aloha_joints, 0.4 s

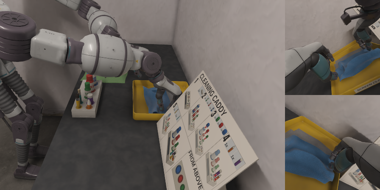R joints 80 44 -79 64 62 -46 29, 883 -381 42, -8 1 -100, 100 -1 -8, 11, tips 22 42 153, 30 74 154, 6 75 155. L joints 77 10 -84 84 5 -74 82, 800 -181 114, 35 -1 -94, -94 1 -35, 47, tips 21 -24 153, 29 -92 155, 6 -92 154. Torso joints 528. Base. Camera 716 -1167 611, 6 84 -54, 100 -4 6
[1.342, 0.168, -1.459, 1.464, 0.093, -1.292, 1.435, 0.40, 0.021, -0.024, 0.153, 0.029, -0.092, 0.155, 0.006, -0.092, 0.154, 1.404, 0.768, -1.386, 1.124, 1.074, -0.801, 0.508, 0.10, 0.022, 0.042, 0.153, 0.030, 0.074, 0.154, 0.006, 0.075, 0.155, 0.528, 0.000, 0.000, 0.000]

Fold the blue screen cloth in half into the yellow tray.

[1.342, 0.168, -1.459, 1.464, 0.093, -1.292, 1.435, 0.40, 0.021, -0.023, 0.154, 0.029, -0.092, 0.155, 0.006, -0.092, 0.155, 1.400, 0.766, -1.386, 1.120, 1.071, -0.796, 0.508, 0.10, 0.022, 0.042, 0.153, 0.030, 0.075, 0.154, 0.006, 0.075, 0.154, 0.528, 0.000, 0.000, 0.000]
